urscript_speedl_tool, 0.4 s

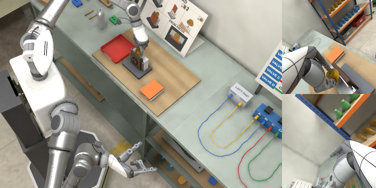R 45 1237 471, 88 9 47, 46 9 -88, 71, tips 9 -10 133, 16 108 136, 7 47 81, -11 43 71. L 18 1510 1211, 0 100 0, -49 0 87, 14, tips 15 -29 134, 16 -71 135, 7 -48 68, -11 -47 60. Base. Camera 1677, 2 85 52, 100 -2 0

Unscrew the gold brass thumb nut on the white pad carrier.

speedl(in_tool([0.000, 0.000, 0.002, 0.00, 0.00, 0.00]), a=5) # right
rq_move(79) # right
set_thumb([0.000, 0.000, 0.000]) # right
set_index([0.000, 0.000, 0.000]) # right
set_middle([0.000, 0.000, 0.000]) # right
set_ring([0.000, 0.000, 0.000]) # right
speedl(in_tool([-0.002, 0.001, -0.005, -0.01, 0.01, 1.76]), a=5) # left
rq_move(211) # left
set_thumb([-0.003, 0.009, 0.000]) # left
set_index([-0.001, -0.009, 0.001]) # left
set_middle([0.000, 0.000, 0.000]) # left
set_ring([0.000, 0.000, 0.000]) # left
set_base([0.000, 0.000, 0.000])
